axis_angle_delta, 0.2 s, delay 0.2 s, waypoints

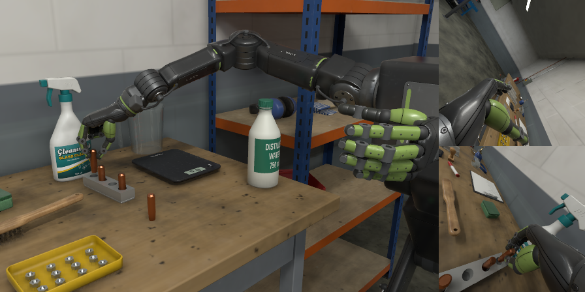R 505 -657 89, 18 -15 -97, 74 -63 23, 9, tips 15 34 124, 24 58 125, 6 58 125, -10 42 56, -22 42 51. L 475 3 288, 56 -82 15, -83 -55 5, 96, tips 15 12 123, 21 -106 124, 4 -106 125, -13 -107 122, -28 -104 102. Camera 941 250 414, -66 -69 -30, -72 69 0

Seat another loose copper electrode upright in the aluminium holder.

right position: 0.0 -0.3 -0.4; rotation: -0.02 0.55 0.83 0.6; gripper: 0.0; thumb: 0.0 1.6 -0.5; index: -0.1 -0.7 -0.2; middle: 0.0 -0.5 -0.2; ring: 0.0 0.1 -0.1; little: 0.1 -0.1 0.1
left position: 0.0 0.0 0.0; rotation: -0.74 -0.68 -0.02 0.1
